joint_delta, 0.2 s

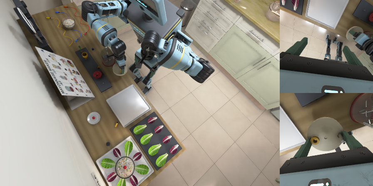R joints 135 9 -99 102 -75 81 -71, 418 29 968, 1 0 -100, -33 -95 -1, 95. L joints 158 48 -92 105 124 -109 62, 413 240 1183, 0 0 -100, 0 -100 0, 110. Torso joints 390. Base. Camera 774 470 1819, -34 -20 -92, -70 71 10

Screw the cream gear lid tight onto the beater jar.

R529576517557529529504490 L498501499502499502500500 T502
